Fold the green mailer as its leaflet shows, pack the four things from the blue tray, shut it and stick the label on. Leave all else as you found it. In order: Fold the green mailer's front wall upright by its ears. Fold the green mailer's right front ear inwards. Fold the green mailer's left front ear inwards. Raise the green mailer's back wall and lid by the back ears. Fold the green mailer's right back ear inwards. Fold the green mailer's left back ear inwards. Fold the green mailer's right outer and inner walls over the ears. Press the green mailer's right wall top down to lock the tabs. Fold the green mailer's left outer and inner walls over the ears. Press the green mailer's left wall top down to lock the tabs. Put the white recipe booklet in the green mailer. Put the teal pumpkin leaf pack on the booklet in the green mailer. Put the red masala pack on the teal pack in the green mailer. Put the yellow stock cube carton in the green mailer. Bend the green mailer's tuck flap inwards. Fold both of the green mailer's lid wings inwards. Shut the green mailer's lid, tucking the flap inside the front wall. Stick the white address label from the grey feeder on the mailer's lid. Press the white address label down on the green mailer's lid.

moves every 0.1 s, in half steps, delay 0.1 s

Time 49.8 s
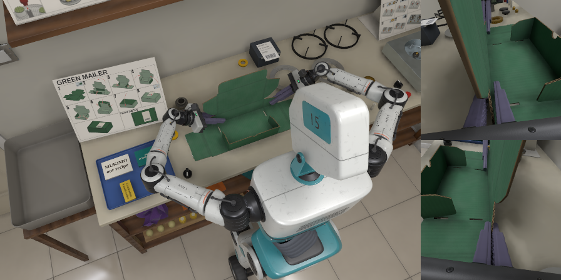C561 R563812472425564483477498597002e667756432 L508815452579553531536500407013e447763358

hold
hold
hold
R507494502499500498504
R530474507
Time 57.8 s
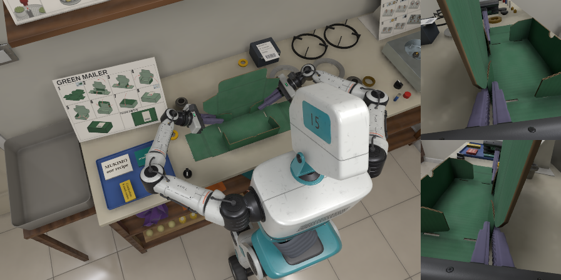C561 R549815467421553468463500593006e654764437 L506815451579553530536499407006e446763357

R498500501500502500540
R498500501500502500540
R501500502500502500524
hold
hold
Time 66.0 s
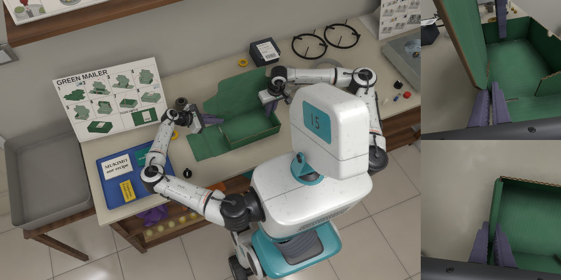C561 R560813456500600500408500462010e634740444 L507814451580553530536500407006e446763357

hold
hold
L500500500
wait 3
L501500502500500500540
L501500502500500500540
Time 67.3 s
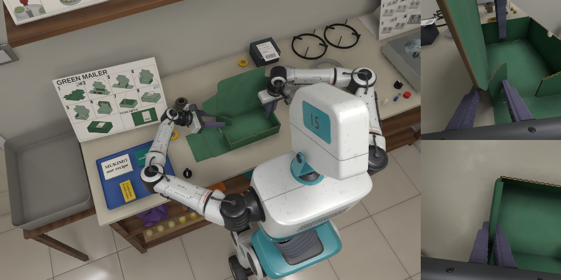C561 R560814456500600500408500461009e634739444 L506814451580553530535499406046e446763358

hold
L499500498500498500507
L497502486499496504500
L494504468498494507500
R500498500 L481498462496494512500
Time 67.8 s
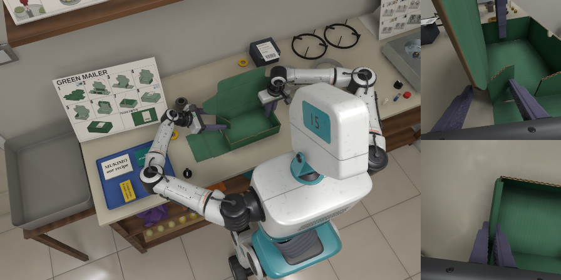C561 R560814456500600500408500461009e634739444 L506815450579554531537500407074e445762356

L467494465493498517497
L460490473492500520500
L457486479490500520467
L470460460484494516500
L488430432479484505460
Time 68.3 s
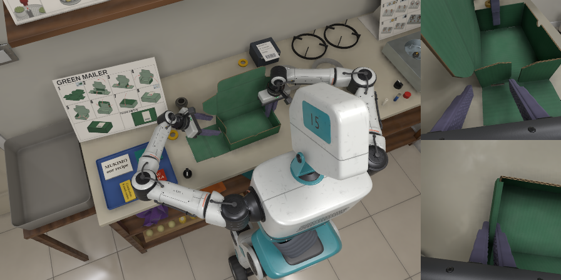C561 R560813456500600500408500461009e634739444 L499813442570565530539500408074e441754348

L512408435474474498466
L533398455472468492479e493446460
L565416480479466494500e499452485
L594444498489464499497e504460507
L611468509497466505500e513452534
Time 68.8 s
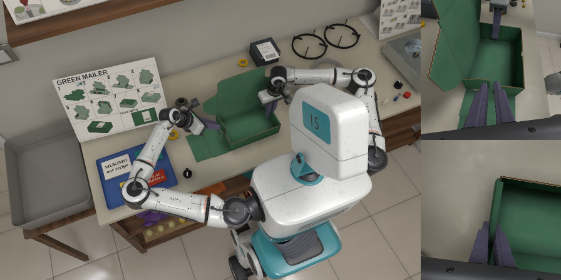C561 R560813456500600500408500461009e634740444 L503790428561573531561482423013e438741336

L616486514503466509500e523444556
R500500500500500500497 L615492516505468509500e535438575
L611492516505470509497
L608494514505470509500
L611496516505468509495
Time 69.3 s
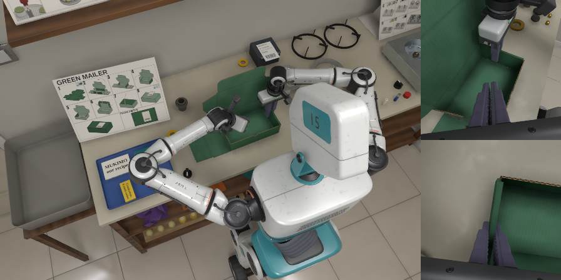C561 R560813456501600500408501461009e634739444 L534785432542577548583489445004e446725353

L613502521505468509500
L613510528508468510500e643460612
L590538537506476506500e630490592
L559570550503488503500e589532570
L527568544500494500500e544542544
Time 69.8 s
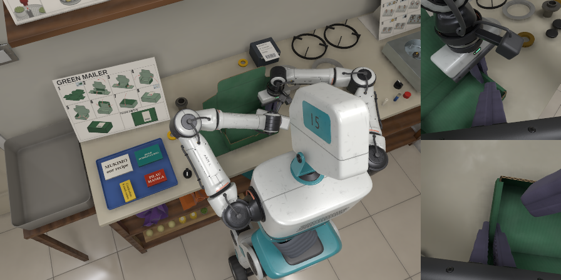C561 R560814456501600500408501461009e634739444 L563789439520577561595500468000e479713383

L507534521
hold
L497500499
hold
hold
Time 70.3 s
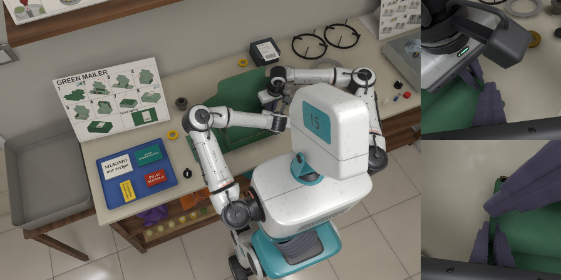C561 R560813456501600500408501461009e634739444 L567797444518577561596500471000e485718389

R500504500 L500508500
R500508500 L500516500
R500510500 L500520500
R500510500 L498520501
R500514500 L498528501500502500500
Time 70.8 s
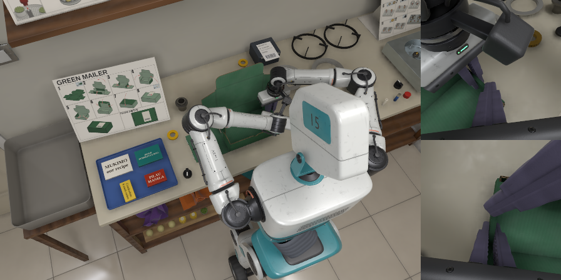C561 R560814456500600500408500461009e634740444 L567799444519576562596500471000e485720389

R500518500 L498534501
R500518500 L498536501
R500518500
hold
hold
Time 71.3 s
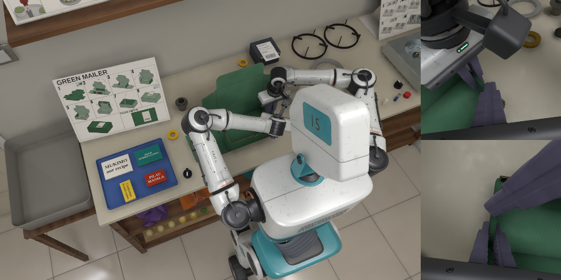C561 R560815456500600500408500461009e634740444 L566799444520574564595501470000e485721390

hold
hold
R500516500498500501500 L486484484e489474485
L472438465492504503500e465446459
L444422466501522502500e417452429
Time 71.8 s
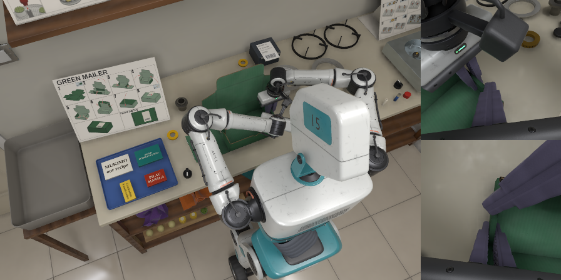C561 R560815456500600500408500461009e634740444 L566799443519576562595500470000e484719389

R500514500 L414448463504538505500
L399476470504546505500
L401496474504546505500e392514384
R500512500 L410504477504544505500e415516391
L419504479506540504500e433530406
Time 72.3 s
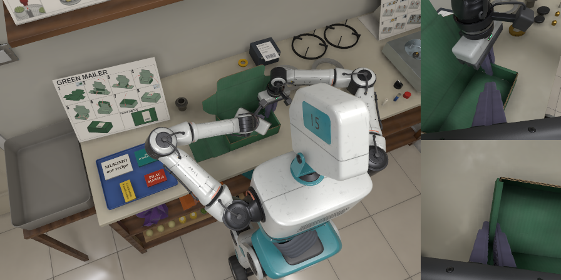C561 R560815456500600500408500461009e634740444 L545787434536575556581505441000e456715363

L423504484506536504500e442548420
L420506482504536505510e446574427
L415508480504540505507e454592433
R500510500 L410510475506544506500e466588436
L402512472509548509500e479566444
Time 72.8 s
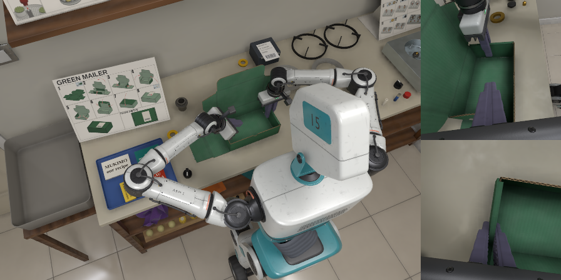C561 R560815456500600500408500461009e634740444 L525787429550574545558511419000e440732341

L393516470515554512500e489542453
L389522472525558519500e493524454
R500508500 L392530473536558526504
L399536475544556532500
L406540479549554534500
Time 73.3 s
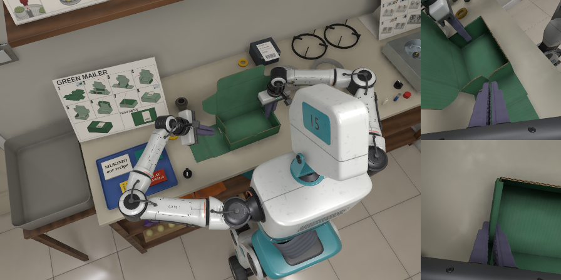C561 R560815456500600500408500461009e634741444 L494792420559575531506534406004e437744326

R500506500 L411542481551552533500
L416544482549550534500
L427556484546546531500
R500504500 L441570488540540525500
L466554494525524517500
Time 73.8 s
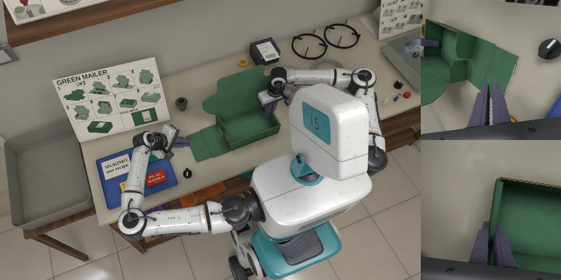C561 R560815456500600500408500461009e634741444 L470805414553575540453565440006e437749313

L487522498509508508504
L498502501503502501504
L500500500500500500504
L500500500498500501504
L501500502498500501504
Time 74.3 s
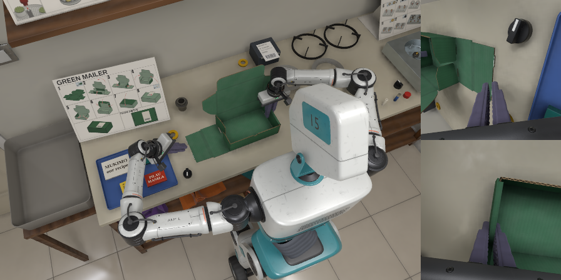C561 R560815456500600500408500461009e634741444 L466811413552574542442567454006e437750311

L501500502500500500497
hold
hold
hold
hold
hold
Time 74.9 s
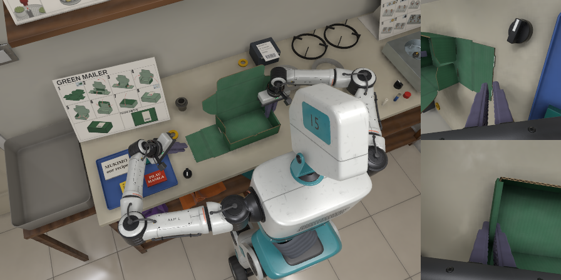C561 R560815456500600500408500461009e634741444 L466811413552574542442567454010e437750311

hold
hold
R502504499497500505500 L504514499
R503504501495500510500 L508524497
R504504501493500511500 L511528496500498500500
R504504501495500510500 L512526498
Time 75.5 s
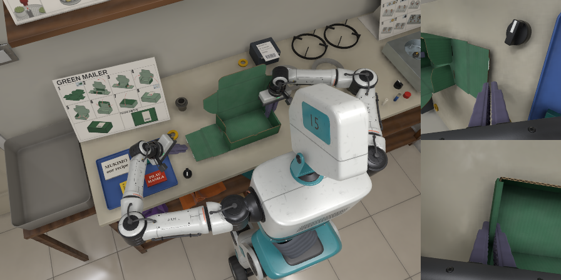C561 R560815456496600499408496461009e637741443 L466814413552574542442567454004e437750311

L514518504
L520506508
L522500509e499496509
L522498509e497492511
R499504498501500496500 L518488509501500497500
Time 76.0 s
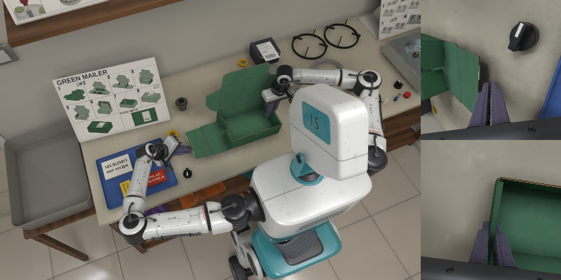C561 R561815457491600497408491461009e640742443 L471818414552574542442567453004e437751312

R499504498503500491500 L514474510504500494500
R497504497503500489500 L515468512506500494500
R497504497503500491500 L519466513506500492507
L530452515508502491500
R497504499499500498500 L540438520509506489529
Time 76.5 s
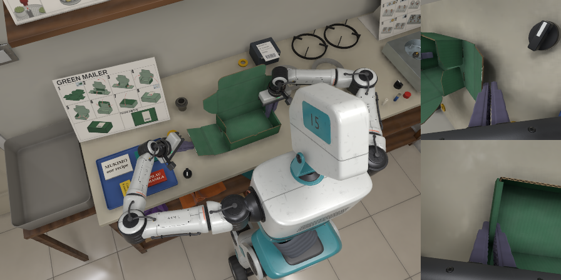C561 R560815457499600500408499461009e635740444 L475811417555570545446571456004e437750313

L547440527508520487500
L552448535508534487540
L559466539506534487526
L568482539505528490519
L571498535504516494500
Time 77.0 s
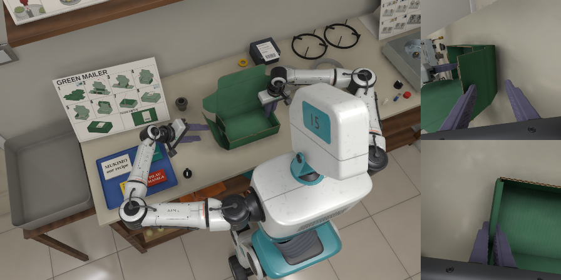C561 R560815457499600500407499462009e634740444 L489797424571560536447580472058e437750325

L570508532e506498549
L553512525501500502500e505494534
L535512516499498504500
L525514511497498505500
L523518511496500508496
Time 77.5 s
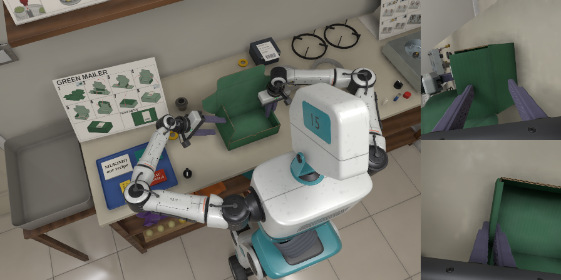C561 R560815457500600500408500462009e634740444 L504798432574559532446581477070e438751337

L523522511494500513500
L520524508493500517494
L515530508492500520500
L510536505489500525490
L505538503486500534500
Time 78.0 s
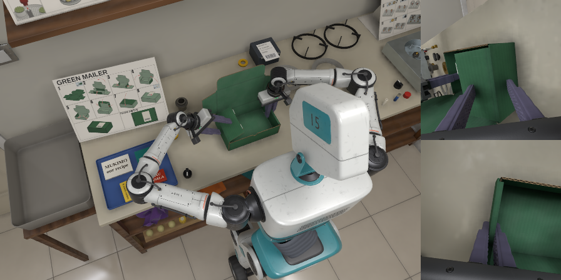C561 R560815457500600500408500462009e634740444 L510803434568567529438574474065e440748345

L502538499482500540490
L499532498482500540492
L499532498482500540490e536454564
L496524499484500539493
L493516498484500539486
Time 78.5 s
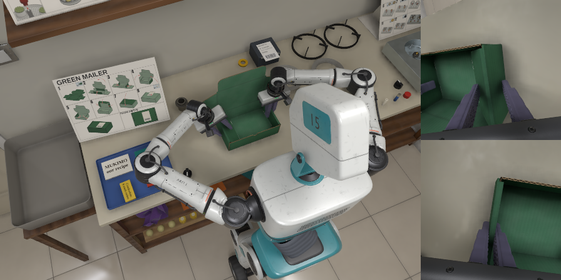C561 R560815457500600500408500462009e634740444 L510812434539591516417542464046e446738359

L491516497484500539500
L491514497485500537481
L490508495487500532500
L490502495489500525490
L488502496492498513490
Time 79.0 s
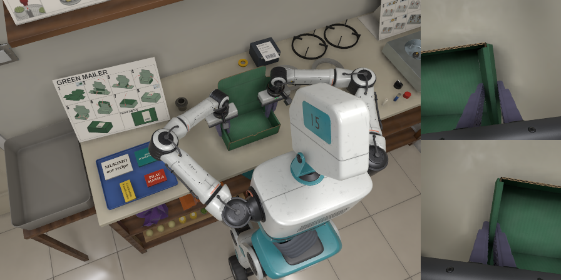C561 R560815457500600500408500462009e634740444 L508815433506600503408507461026e459729374

L485502494497498505490
L485498494499498503490
L489494497497498503490
L493496498497498503490
L495498497497498503490
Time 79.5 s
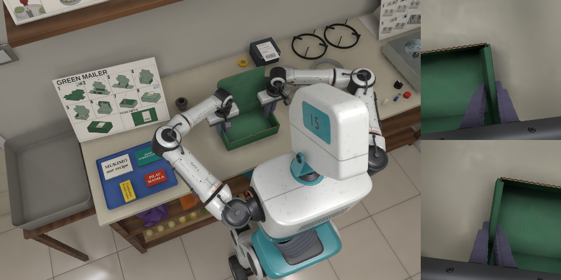C561 R559815456499600500408499462009e634741444 L507814433501600501408502461020e460728375

L496500499497500503491
L496500499497500503492
L498500501499498503493
hold
L501500502498500501496
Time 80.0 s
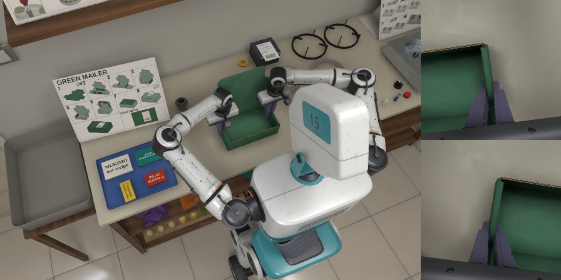C561 R560815456499600500408499462009e634740444 L506814432500600500408500461010e460728375

hold
L500500500500498500500
L500500500500498500504
hold
R500500500500500500500
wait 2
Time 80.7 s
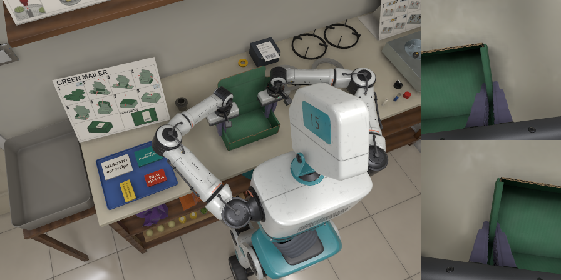C561 R560815456499600500408499462009e634740444 L506814432500600500408500461009e461728376

hold
R500500500500500500517
hold
hold
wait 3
R500496500
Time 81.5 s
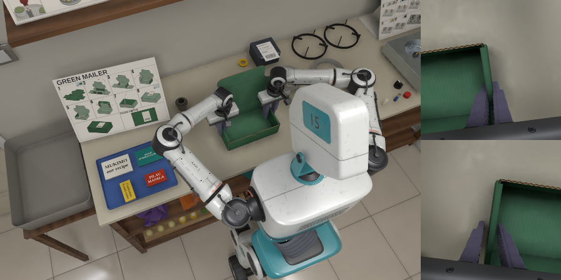C561 R560815456500600500408499462026e634740444 L506814433500600500408500461009e461728376

R501458497
R500408494500502500497
R487392479493520504500
R471406463487544511500
R459436454482562516497
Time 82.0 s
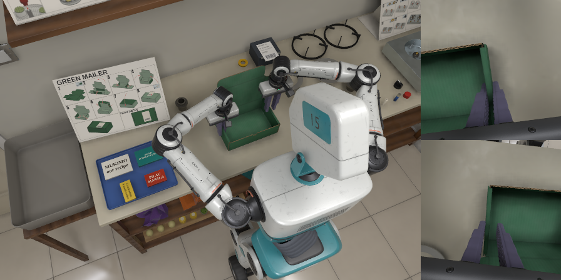C561 R558796453496600497404496472023e634734443 L506814432500600500408500461009e461728376

R452462451481570519494e511488496
R450480451480574522500e518494496
R451488453480576522497e522500497
R451492453478576522500e522502497
R449494454478576522497
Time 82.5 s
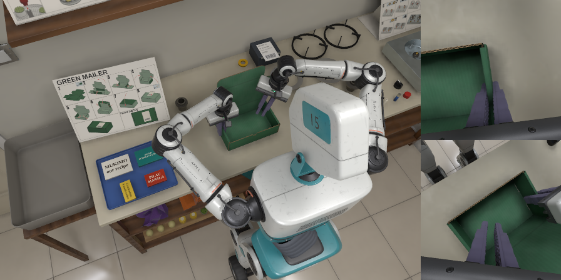C561 R545788440473596490411479540014e637731442 L506814433500600500408500461009e461728376

R451494455480576522500
R452492457480574522500
R453490459480574522500
R455492460480572522496
R458494461482570521500
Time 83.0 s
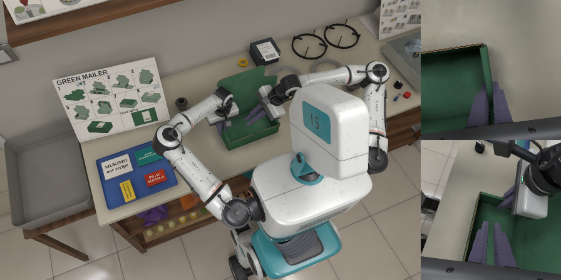C561 R532786428450587501464479591004e640728441 L506814433500600500408500461009e461728376

R458496463482570521500
R454502465482572521495e435508509
R449508468480574522500e411528511
R443530481481564519500
R437566500487542513500
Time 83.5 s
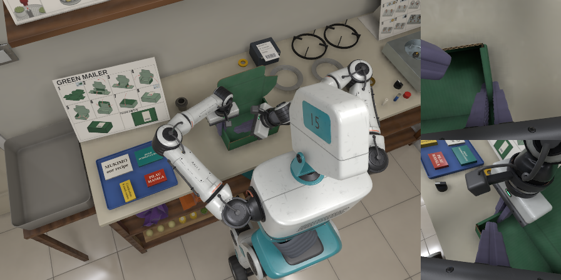C561 R519787419442578523531495595000e625728442 L506814433500600500408500461009e461728376

R448570509494522506500
R475538508497510503500
hold
R503500501
hold
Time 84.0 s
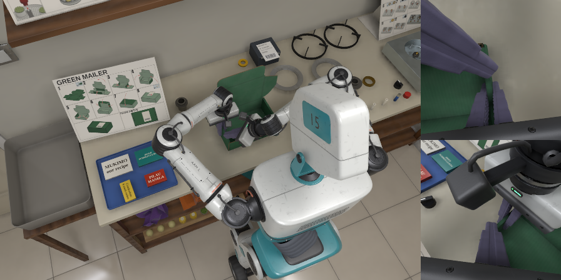C561 R510797420443577529546501589000e611736442 L506814432500600500408500461009e461728376

R500504500 L500502500
R500512500 L500506500
R500518500 L500510500
R500518500503500501500 L500514500
R500524500 L500518500
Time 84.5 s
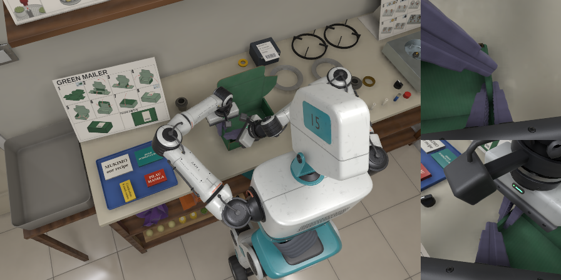C561 R510799420443577529546501589000e611737442 L506814433500600500408500461009e461728376

R500530500 L500520500
R500532500 L500522500
R501532502
hold
hold
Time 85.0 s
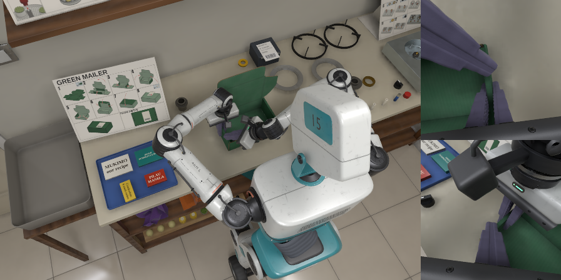C561 R510800420441575531546500589000e611738442 L506815433500600501408500461009e460729376

L497504503
hold
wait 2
L499502503500500500500
hold
hold
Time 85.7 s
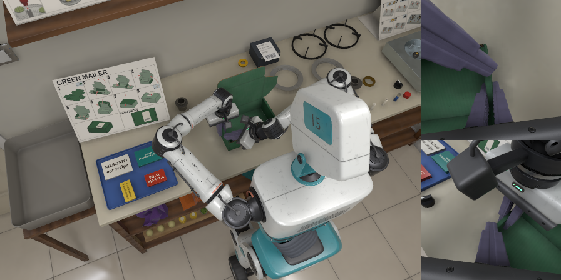C561 R510800420441575530545500589000e611738442 L506815433500600501408500461009e460729375

hold
hold
L499502503500500500517
hold
hold
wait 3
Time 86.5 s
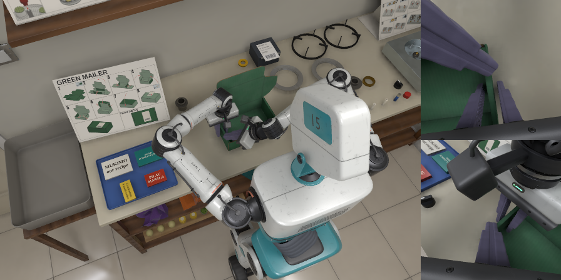C561 R510800419441575530545500589000e611739442 L506815433500600501408501461026e460729375

R506512500 L498486501498500501500
R510478499 L500456500
R521442495499498496500 L499422498
R539416491500496500500 L498392494500496500500
R559430499496490501510e580462501 L476402485501480502525
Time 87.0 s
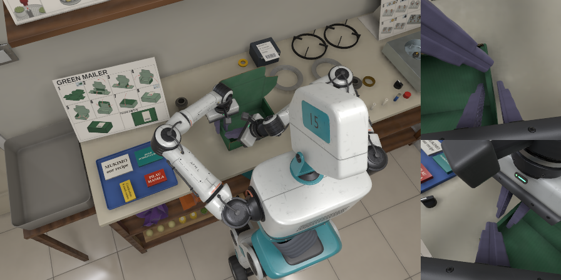C561 R512794419442576529545500589000e613735442 L506805433500600500408500461026e460725374

R575456521494482502508 L437438464504456507500e470460441
R582476538493478504513 L411480448509436509540e454472418
R587486545493476504500 L398508441509428509540
R585492547493474504514 L392522443507430508540
R585494547493472504500 L385522448504436507540
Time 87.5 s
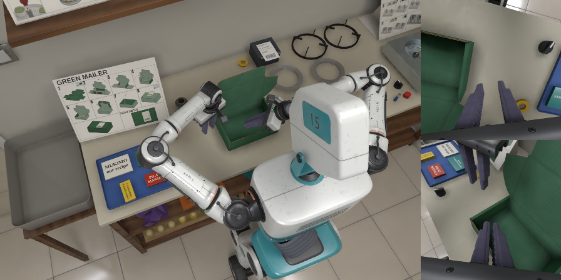C561 R530782424437575518532505595006e646734441 L491791424494600505428499430029e451717357

R586494549493474504506 L384516455504444505529
R586492549494474506500 L381510460501454504500e471522434
R585494547493472504506 L379506465499460503500e480516441
R585494547493472504500 L380504468499460503500
R585492547495472504506 L379504471499462503500
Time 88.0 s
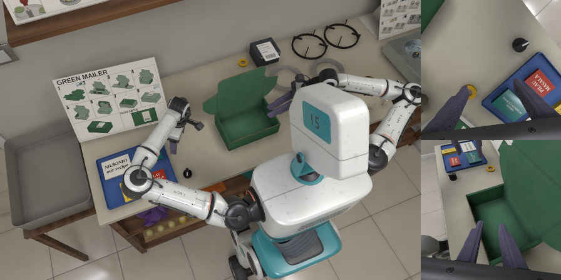C561 R556780439431572494505513599031e675744427 L457795410487599503478501402091e442723337

R584492550496472506500 L378504469499462503500
R570486559496472508504 L380504468501462502500
R548476575501472510500 L380504468500462500500
R517468583506474513500e453494541 L379506471498464501500e498508494
R486462585509478514500 L379512471499464503500e498508507
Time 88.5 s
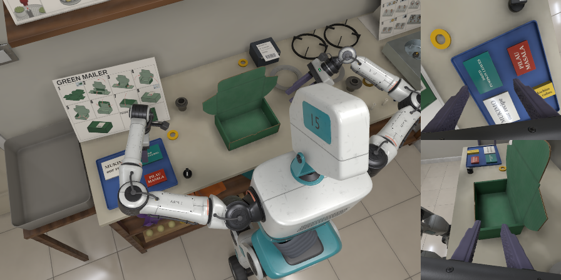C561 R575776452429566476482516597041e679747424 L427796402487599499511501401091e439729328

R465458585514480516500 L387526472499470503500
R456458582516482516500 L401554474501480502500
R461468561513488513500 L429556484501490504500e495530510
R478486528 L466530494e497522503
Le499506503
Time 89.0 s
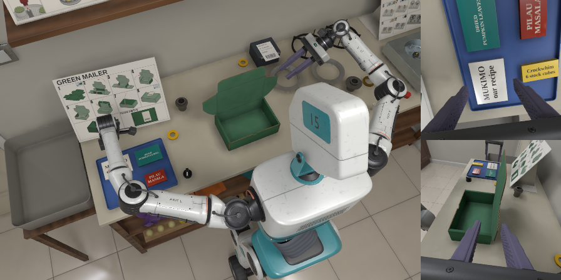C561 R569764476425557468461501592041e660745437 L396806394488599495538500408091e438734330

R500500500 L501496502
hold
R481514494 L498510501
R454534482 L496524501
R434550473 L492536503
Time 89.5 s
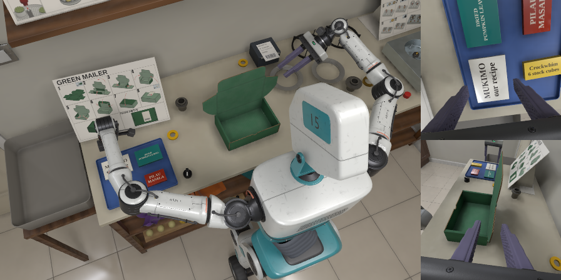C561 R568764477424557468461499592041e658745438 L395806394487599495538500407091e438735330

R429554471 L492538503
R431554470 L494538502
R431554470 L496536501500502500500
R446542476 L498528501
R475518489 L498514501
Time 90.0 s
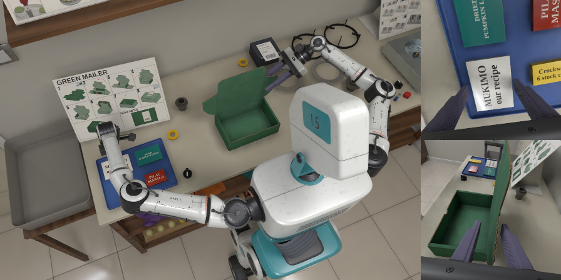C561 R551778470425558468461500592041e654752439 L393816394487599495538500407091e438738333

R496502499500500500500
hold
R500500500500500500492 L501500502500500500492
hold
hold
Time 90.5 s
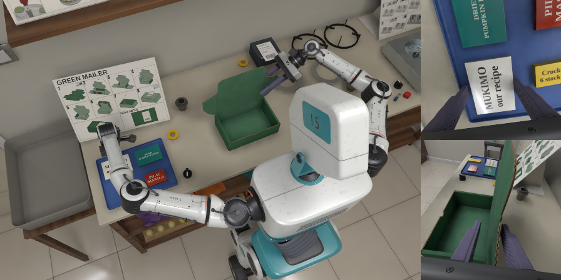C561 R545781467425558468461500592041e652753440 L393819394487599495537500407091e438739333

hold
R500500500500500500492 L500500500500500500492
hold
R500500500500500500492
hold
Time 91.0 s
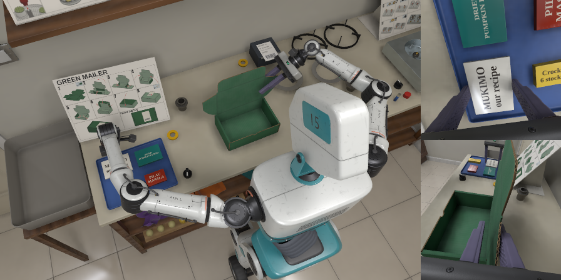C561 R545781467425558468461500592025e652753440 L393819395487599495537500407084e438739333

R500500500500500500493
hold
R500500500500500500496
hold
R500500500500500500497
